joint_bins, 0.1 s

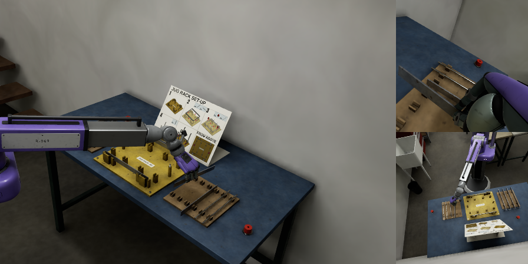R joints 8 83 206 -26 -57 72, 819 -159 98, 18 16 -97, 40 -91 -8, 0, tips 16 43 121, 21 57 122, 4 54 122, -12 53 119, -27 56 107. Torso joints 698. Base. Camera 113 -1299 1105, 46 73 -50, 87 -49 9

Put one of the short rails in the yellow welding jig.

121 128 119 123 126 134 0 128 128 128 128 128 128 128 128 128 128 128 128 128 128 128 128 128 128 128
